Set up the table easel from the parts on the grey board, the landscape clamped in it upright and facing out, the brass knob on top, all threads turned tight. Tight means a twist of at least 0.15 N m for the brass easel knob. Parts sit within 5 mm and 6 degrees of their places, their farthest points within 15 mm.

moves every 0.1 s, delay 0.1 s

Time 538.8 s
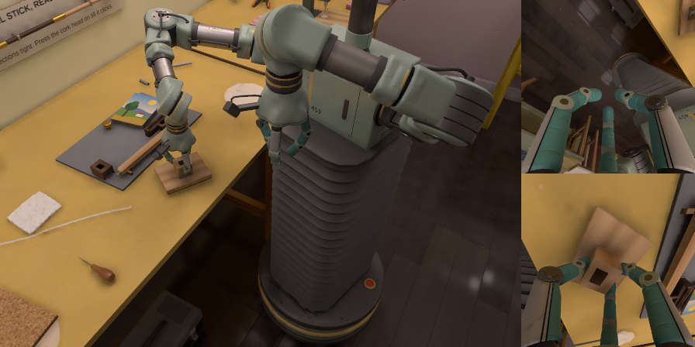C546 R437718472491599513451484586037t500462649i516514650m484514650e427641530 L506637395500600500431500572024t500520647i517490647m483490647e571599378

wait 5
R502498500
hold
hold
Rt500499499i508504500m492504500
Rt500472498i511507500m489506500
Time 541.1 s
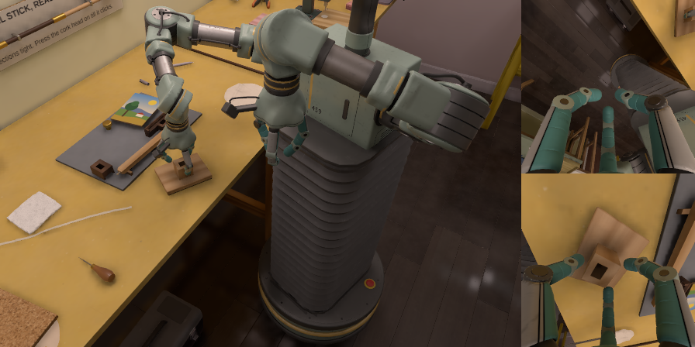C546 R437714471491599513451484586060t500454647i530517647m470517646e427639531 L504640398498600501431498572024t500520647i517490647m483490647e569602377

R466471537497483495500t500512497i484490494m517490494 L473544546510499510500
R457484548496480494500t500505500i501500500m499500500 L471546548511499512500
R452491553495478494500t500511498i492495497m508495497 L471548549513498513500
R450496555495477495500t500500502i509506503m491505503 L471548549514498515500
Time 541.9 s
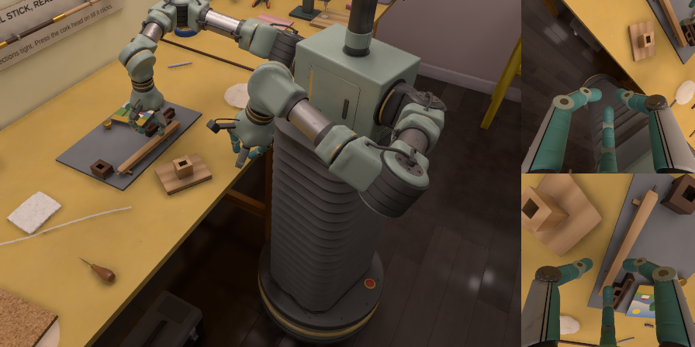C546 R413704496499600502421497561052t500466647i529517647m471517647e435640562 L485669426473593523433464566024t500520647i517490647m483490647e552632368

R491532512499492500500 L472549548516498516500
R498522505 L472549548515499516500e477575510
R501512502500498500500 L472549547515499515500
R502503500 L472549547515499515500
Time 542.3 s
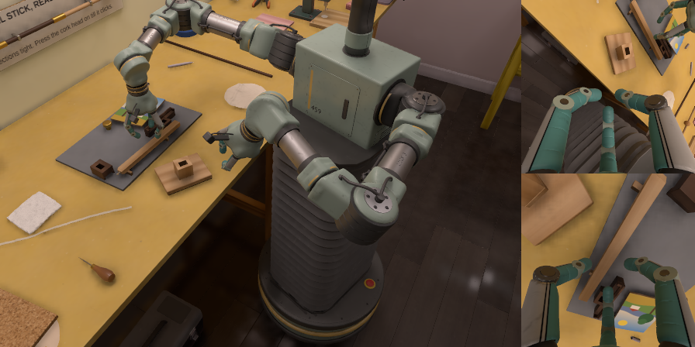C546 R408713502500600500414500552054t500465646i530518647m470517647e436645566 L475684441458583537440444557024t500520647i517490647m483490647e545653369

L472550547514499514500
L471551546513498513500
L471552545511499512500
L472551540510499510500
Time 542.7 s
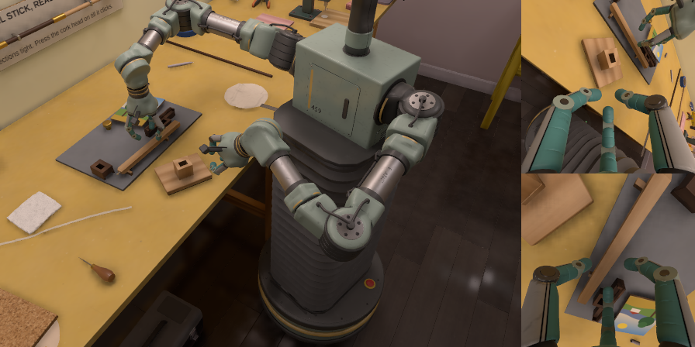C546 R408715502500600500414500551054t500465646i530518647m470517647e436645566 L465699456446569548449428547024t500520647i517490647m483490647e539677375

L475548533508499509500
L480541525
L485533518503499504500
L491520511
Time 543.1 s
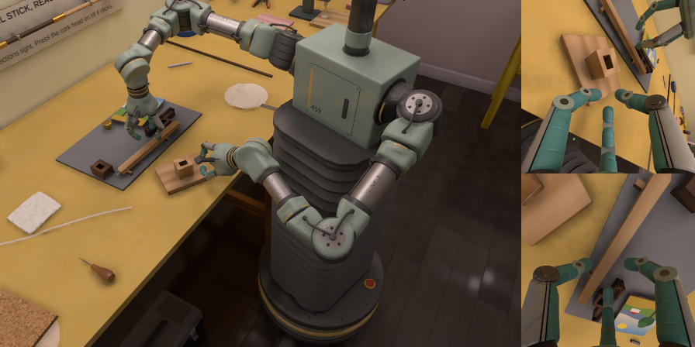C546 R408715502500600500414500551054t500465646i530518647m470517647e436645566 L456715467439559553456419539024t500520647i517490647m483490647e538696385

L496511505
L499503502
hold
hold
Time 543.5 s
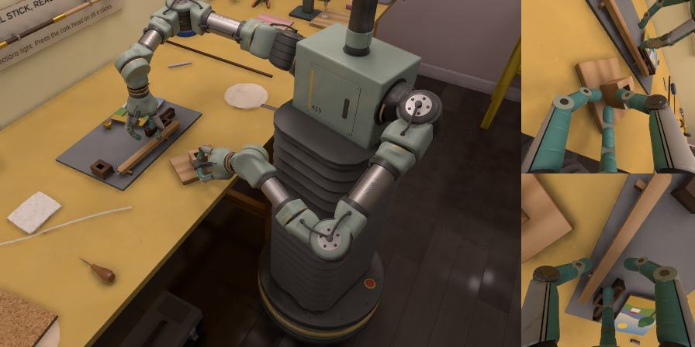C546 R408714502500600500414500551054t500465646i530518647m470517647e436645566 L454719470438556554458417537024t500521647i517490647m483490647e538700388

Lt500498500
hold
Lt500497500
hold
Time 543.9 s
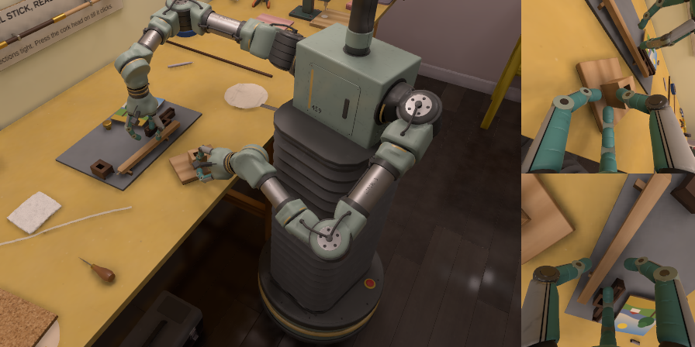C546 R408715502500600500414500551054t500465646i530518647m470517647e436645566 L453719470437556554458417537025t500522647i517490647m483490647e538701388

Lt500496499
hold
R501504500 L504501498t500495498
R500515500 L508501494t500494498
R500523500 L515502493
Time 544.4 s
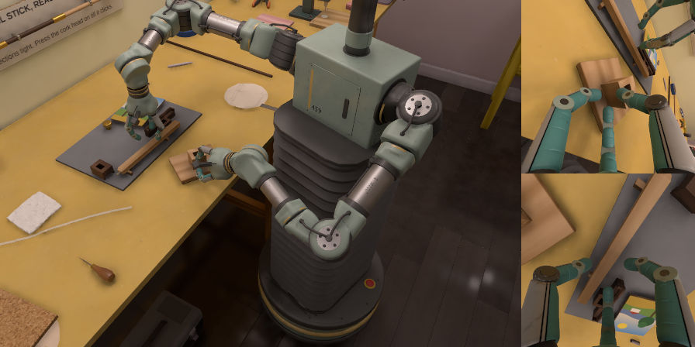C546 R408715502500600500414500551054t500465646i530518647m470517647e436645566 L453719470437556554458417537025t500522648i517490647m483490647e538701389

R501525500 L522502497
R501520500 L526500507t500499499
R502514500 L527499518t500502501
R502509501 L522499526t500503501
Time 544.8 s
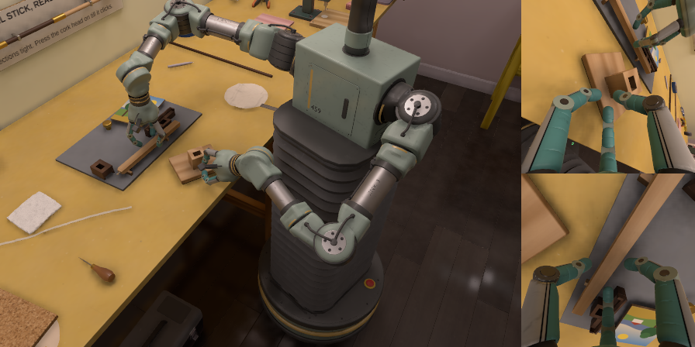C546 R407722501500600500414500551054t500465646i530518647m470517647e435648565 L458721469438557554457418537022t500517646i517490647m483490647e541702387

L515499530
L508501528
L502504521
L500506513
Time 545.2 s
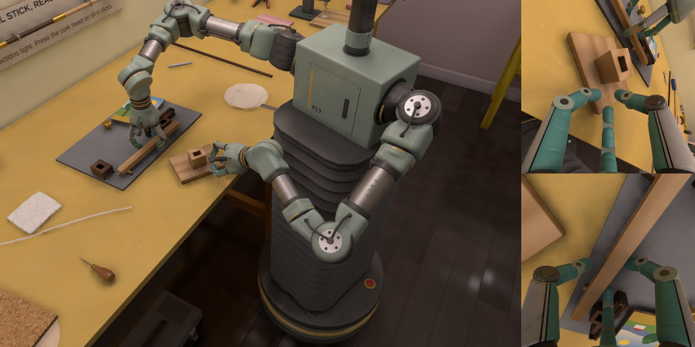C546 R407725502500600500414500551054t500465646i530518647m470517647e435649565 L463721477438557554457418538023t500520647i517490647m483490647e539705390

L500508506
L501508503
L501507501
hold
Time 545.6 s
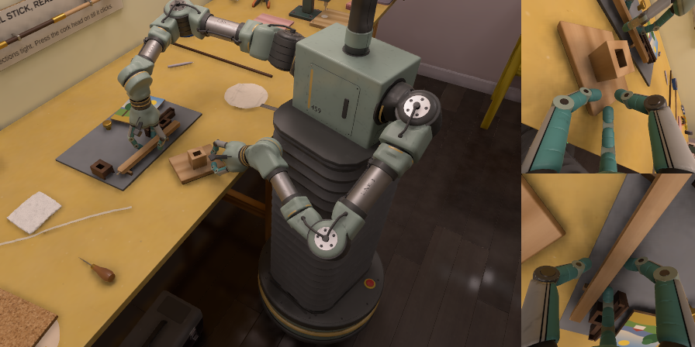C546 R407725502500600500414500551054t500465646i530518647m470517647e435649565 L463723481438557554457418538023t500520647i517490647m483490647e538707393

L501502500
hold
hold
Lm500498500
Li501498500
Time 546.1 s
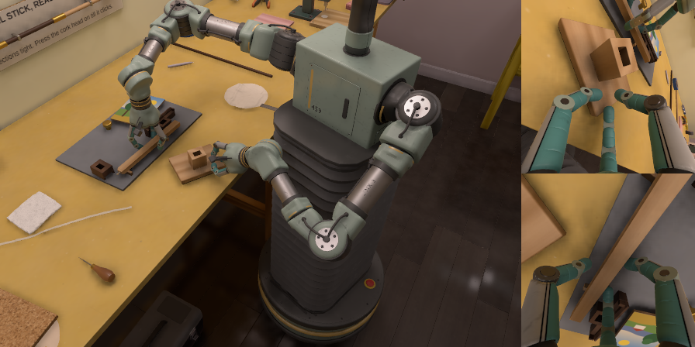C546 R407725502500600500414500551054t500465646i530518647m470517647e435649565 L463724481438557554457418538022t500520647i517492646m483492646e539708393

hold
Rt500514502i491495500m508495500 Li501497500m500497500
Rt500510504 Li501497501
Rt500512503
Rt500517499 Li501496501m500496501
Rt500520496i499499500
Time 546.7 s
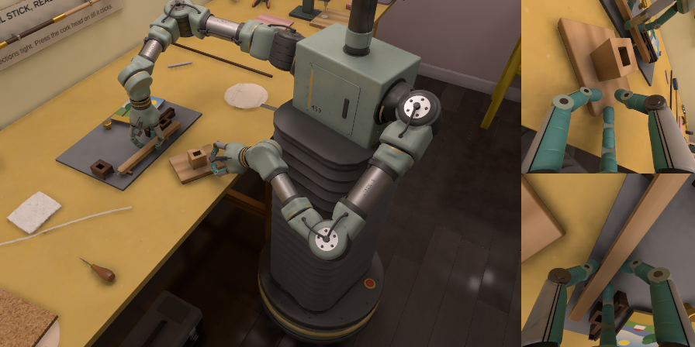C546 R407725502500600500414500551036t500475650i523514647m477513647e435649565 L463724481438557554457418538023t500520647i517491646m483491646e539708393

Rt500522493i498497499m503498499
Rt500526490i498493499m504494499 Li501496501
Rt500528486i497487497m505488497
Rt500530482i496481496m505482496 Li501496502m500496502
